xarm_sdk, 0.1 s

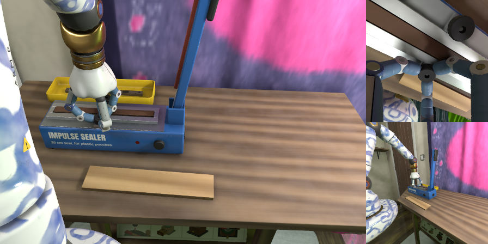R 444 95 81, 1 0 -100, 17 -99 0, 19, tips 0 -18 132, 16 9 132, -15 9 132. Base. Camera -34 -162 527, 75 12 -65, 18 -98 3
arm.set_servo_cartesian([444.4, 95.4, 80.9, -179.9, -0.6, 9.6])
arm.set_gripper_position(116)
arm.move_thumb(0.0, -18.0, 131.6)
arm.move_index(15.7, 9.0, 131.8)
arm.move_middle(-14.7, 8.6, 131.5)
base.move(0.0, 0.0, 0.0)

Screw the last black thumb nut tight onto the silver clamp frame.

arm.set_servo_cartesian([444.5, 95.4, 81.0, -179.9, -0.6, 6.1])
arm.set_gripper_position(28)
arm.move_thumb(0.0, 1.0, 117.6)
arm.move_index(-9.3, -6.0, 107.8)
arm.move_middle(9.3, -5.4, 108.5)
base.move(-0.1, 0.0, 0.0)
